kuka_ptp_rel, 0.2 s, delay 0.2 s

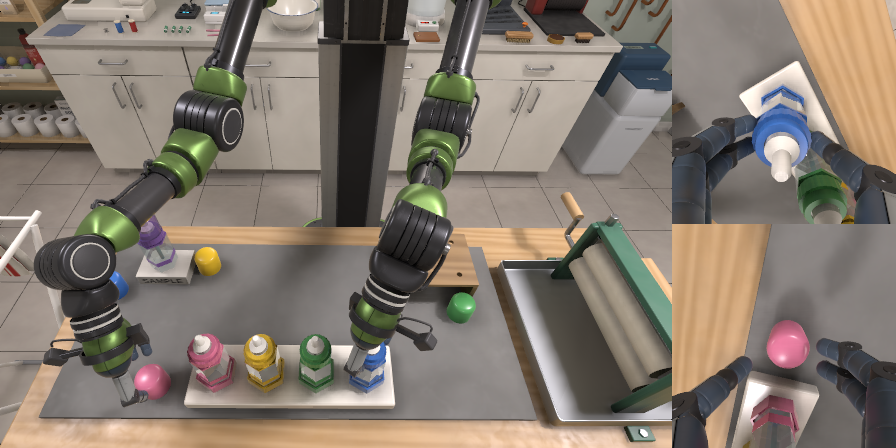R joints 19 46 49 27 -65 135, 757 -402 87, 0 0 -100, -93 -36 0, 59, tips 0 -38 145, 12 38 146, -12 38 146. L joints -18 44 62 11 -67 163, 738 -19 141, 0 0 -100, 82 -57 0, 47, tips 0 31 146, 12 -33 146, -12 -32 147. Torso joints 671. Base. Camera 988 -83 734, -66 1 -75, 0 100 2

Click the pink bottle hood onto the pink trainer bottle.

R: GRIP(59.4)
L: PTP_REL {A1 1.81, A2 3.60, A3 -6.76, A4 12.51, A5 -6.90, A6 -23.31}
L: GRIP(27.9)
L: SET_thumb({thumb_x 0.0, thumb_y -13.5, thumb_z -5.1})
L: SET_index({index_x 0.0, index_y 11.0, index_z -2.6})
L: SET_middle({middle_x 0.0, middle_y 10.6, middle_z -3.0})
